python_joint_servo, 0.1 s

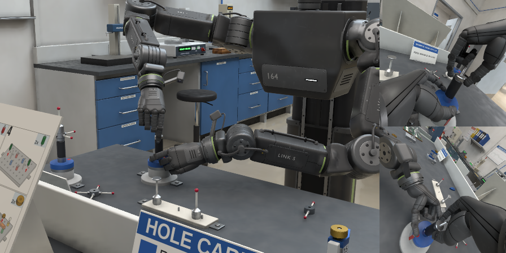R joints 111 54 -124 114 83 -33 18, 502 -159 111, 0 0 -100, 71 70 0, 12, tips 13 21 105, 13 55 106, 6 38 60, -8 34 54, -18 34 48. L joints 30 11 -52 93 38 -31 65, 499 -152 55, -11 -91 -41, -99 13 -2, 22, tips 18 -16 105, 17 -64 105, 5 -38 53, -8 -36 48, -18 -35 43. Torso joints 692. Base. Camera 1348 604 416, -76 -60 -24, -62 78 1
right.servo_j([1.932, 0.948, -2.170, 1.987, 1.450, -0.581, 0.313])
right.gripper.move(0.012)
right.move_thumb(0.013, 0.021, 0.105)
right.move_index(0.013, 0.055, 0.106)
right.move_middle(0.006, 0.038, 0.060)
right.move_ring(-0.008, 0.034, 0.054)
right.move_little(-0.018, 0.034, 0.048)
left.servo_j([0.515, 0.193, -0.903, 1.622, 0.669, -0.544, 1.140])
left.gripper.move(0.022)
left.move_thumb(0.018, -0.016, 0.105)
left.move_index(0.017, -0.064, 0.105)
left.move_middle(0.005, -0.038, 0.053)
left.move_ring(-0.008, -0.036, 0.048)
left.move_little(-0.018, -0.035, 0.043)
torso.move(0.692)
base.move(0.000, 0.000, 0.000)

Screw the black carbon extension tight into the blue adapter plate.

right.servo_j([1.931, 0.947, -2.169, 1.980, 1.458, -0.580, 0.305])
right.move_thumb(0.004, 0.022, 0.105)
right.move_index(0.022, 0.054, 0.106)
left.servo_j([0.518, 0.186, -0.912, 1.599, 0.674, -0.553, 1.137])
left.gripper.move(0.007)
left.move_thumb(0.013, -0.023, 0.103)
left.move_index(0.013, -0.057, 0.104)
left.move_middle(0.005, -0.038, 0.054)
